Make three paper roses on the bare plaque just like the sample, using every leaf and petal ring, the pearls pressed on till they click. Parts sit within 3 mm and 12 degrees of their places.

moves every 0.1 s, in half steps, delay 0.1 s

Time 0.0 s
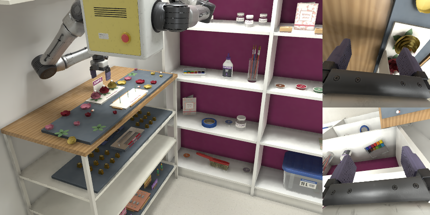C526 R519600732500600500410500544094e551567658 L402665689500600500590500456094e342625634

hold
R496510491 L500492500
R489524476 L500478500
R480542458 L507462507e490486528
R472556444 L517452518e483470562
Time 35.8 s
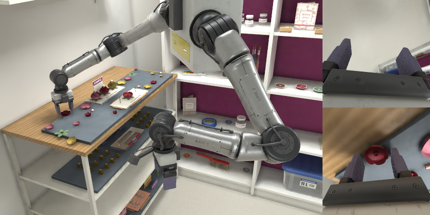C526 R369677603500600499581501559056e436603640 L495659446500600500474500597094e575623433

R500514500
hold
R500500500
R500500500502500501497
hold
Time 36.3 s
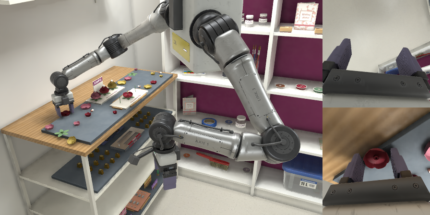C526 R369679603500600500581501559056e436604639 L495659446500600500474500597094e575623433

hold
R500500500500500500496
hold
R500500500498500499497
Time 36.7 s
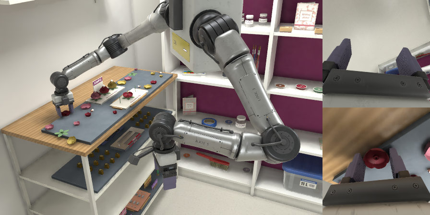C526 R369679603499600500581500559052e436604639 L495659446500600500474500597094e575623433

hold
hold
hold
hold
R500488500
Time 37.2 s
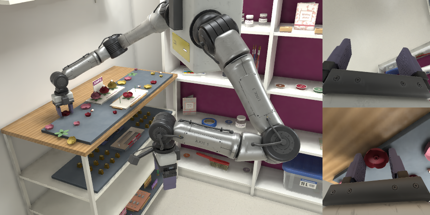C526 R369679603500600499581501559049e436604639 L495659446500600500474500597094e575623433

R500472500
R501456503
R506446505500502500500
R522432513500504500500
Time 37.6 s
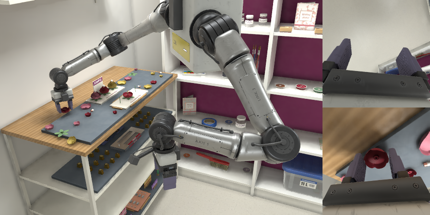C526 R370671604499600500581501558049e437600644 L495659446500600500474500597094e575623433

R540424522500508500500
R564434534501510498500
R580450542501512498500
R592470548501514498500e555464588
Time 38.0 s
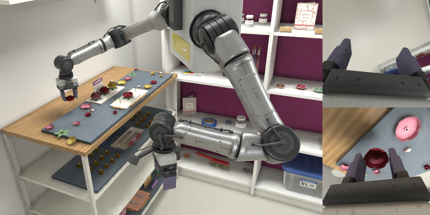C526 R381658610499600500585501553049e444594660 L495659446500600500474500597094e575623433

R597486553500514500500
R598496554498514499500
R598500551499514497500
R598500551499516497500
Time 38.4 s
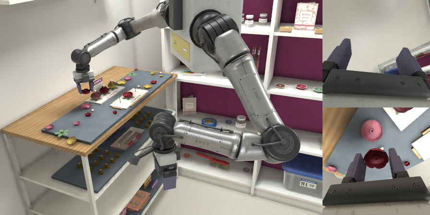C526 R401655620499600500590501544049e457587676 L495660446500600500474500597094e575623433

R597502553500516500500
R597502553500516500500
R598502551499514497500
R596500550499514497500
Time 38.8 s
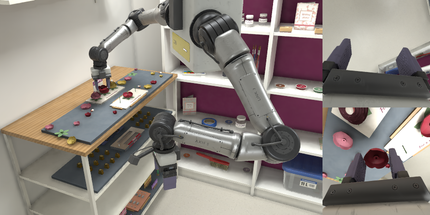C526 R421656631499600500594501534049e470577687 L495659446500600500474500597094e575623433

R595500552500514500500
R593502551500514500500
R586504547500514500500
R569506537501510498500
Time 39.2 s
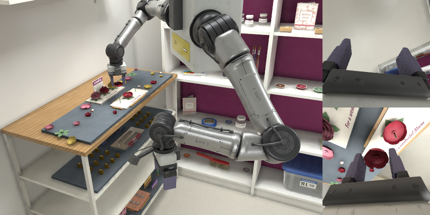C526 R440656641499600500597501524049e481563694 L495660446500600500474500597094e575623433

R547508526499506497500
R525506513498504499500
hold
hold
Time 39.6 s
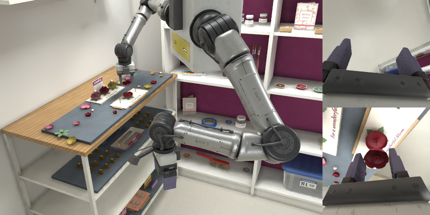C526 R446657645500600500598500521049e484558695 L495659446500600500474500597094e575623433

hold
hold
R500516500500498500500
R500532500
R501540498500498500500
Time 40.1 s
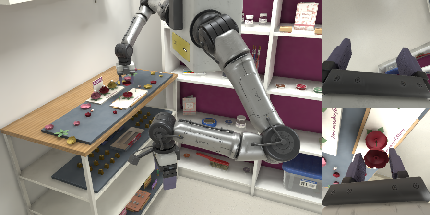C526 R446658645500600500598500521049e484559695 L495659446500600500474500597094e575623433

R500536500
R500528500
R500518500
R500514500
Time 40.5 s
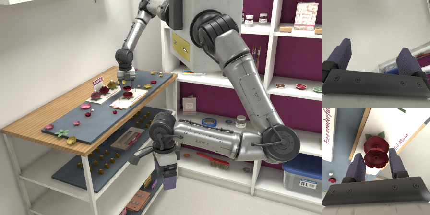C526 R446666644500600500598500522049e481565694 L495659446500600500474500597094e575623433

R500514500
hold
hold
hold
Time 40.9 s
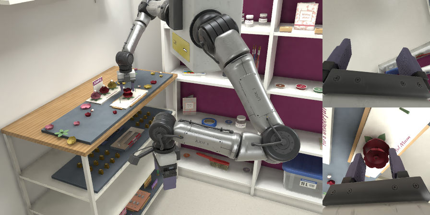C526 R446668644500600500598500522049e481566693 L495659446500600500474500597094e575623433

R500510500
R500520500
R500522500
R500516500500500500506
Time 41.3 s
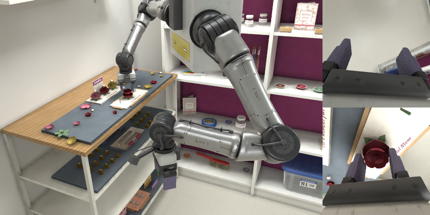C526 R446670644500600500598500522049e480568693 L495659446500600500474500597094e575623433

R499510502
R500504500
hold
hold
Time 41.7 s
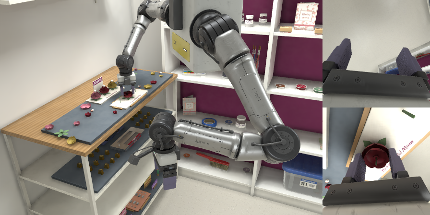C526 R446672645500600500598500522055e480569693 L495659446500600500474500597094e575623433

hold
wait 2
R500478500
R503458504500500500492
R513460524500498500500
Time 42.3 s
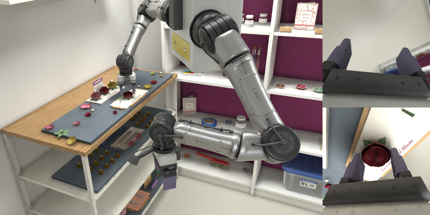C526 R446669644500600500598500522055e481566694 L495659446500600500474500597094e575623433

R528478547500494500500
R546490570500492500500
R555496586500492500500
R560498595501490498500
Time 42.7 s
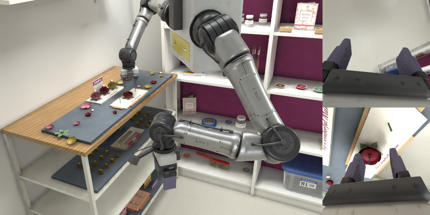C526 R453665655499600500597501526047e487554695 L495659446500600500474500597094e575623433

R561500597501490498500e528442503
R560502595500490500500e524452501
R558502594500490500500e521460499
R560506595500490500500e511468496
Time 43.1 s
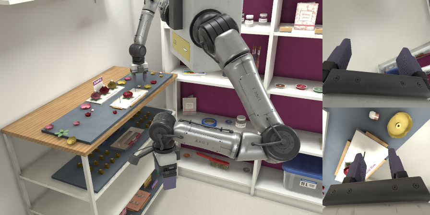C526 R465665675500600500594500533047e491543696 L495659446500600500474500597094e575623433

R558512594500490500500
R556522589500492500500
R549532576502492501500
R534540553
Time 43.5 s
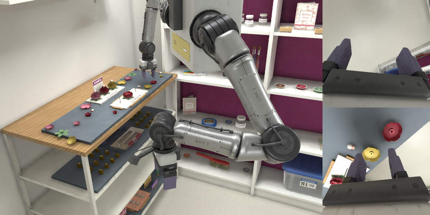C526 R477668693500600500592501539047e490542695 L495659446500600500474500597094e575623433

R519542530501496498500
R507528513
R501510503
hold
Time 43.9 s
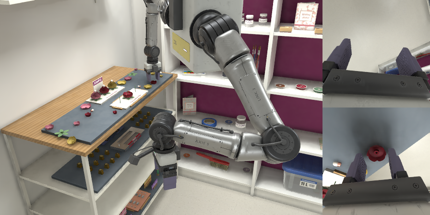C526 R481675699500600500591500541047e488548695 L495659446500600500474500597094e575623433

hold
R500506500
R500514500
R501520498
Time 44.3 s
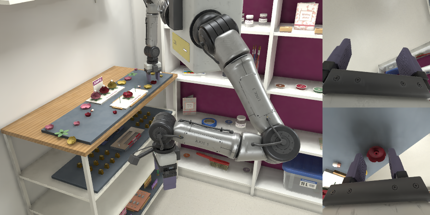C526 R481676699500600500591500541047e488549696 L495659446500600500474500597094e575623433

R501520498
R500512500
hold
hold
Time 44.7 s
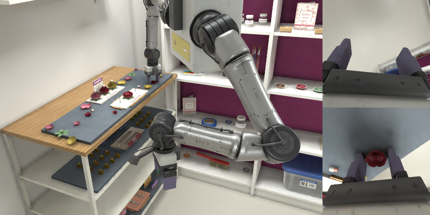C526 R481679699500600500591500541047e488551696 L495659446500600500474500597094e575623433

R498500499499500502497
R498502499499500502496
R500500500500500500500
hold
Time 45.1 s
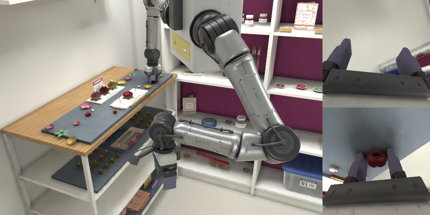C526 R481679699500600500591500541043e488552696 L495659446500600500474500597094e575623433

R500500500500500500497
hold
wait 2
R500488500
R500472500
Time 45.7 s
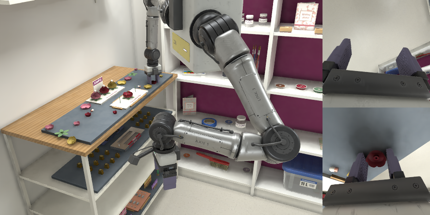C526 R481679699500600500591500541041e488551696 L495660446500600500474500597094e575623433

R498456499
R495448493
R485436477e513438493
R474432458e520434492
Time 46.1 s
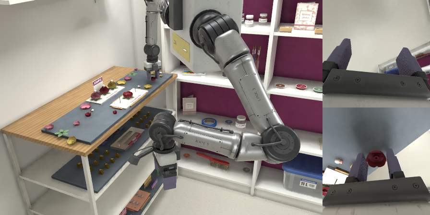C526 R480670698500600500591500541041e489540695 L495659446500600500474500597094e575623433

R460442437e519452494
R452458422
R445476412
R445488410
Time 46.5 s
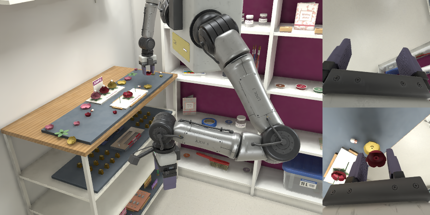C526 R471658685500600500591500541041e492534694 L495659446500600500474500597094e575623433

R443496409
R442498411500498500500
R442502411
R444502411
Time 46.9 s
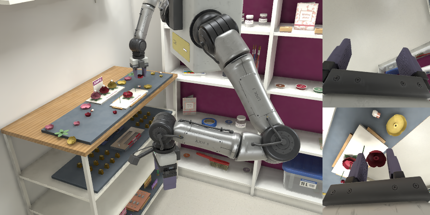C526 R460657666500600500591500542041e490543695 L495659446500600500474500597094e575623433

R445504412
R450504421
R461506436
R471508454
